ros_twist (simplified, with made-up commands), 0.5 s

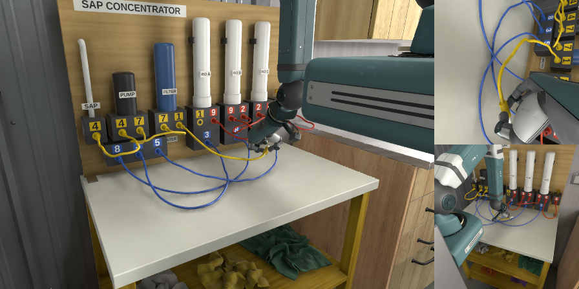R 507 -80 103, 26 -58 -77, 73 64 -23, 2, tips 18 34 107, 18 58 108, 6 45 63. Camera -136 478 404, 82 -48 -32, -51 -86 1

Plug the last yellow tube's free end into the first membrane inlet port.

twist: {linear: {x: 0.093, y: 0.061, z: 0.126}, angular: {x: -0.26, y: 0.26, z: 0.54}}
gripper: {position: 0.000}
thumb: {thumb_x: 0.000, thumb_y: 0.000, thumb_z: 0.000}
index: {index_x: 0.000, index_y: 0.000, index_z: 0.000}
middle: {middle_x: 0.000, middle_y: 0.000, middle_z: 0.000}
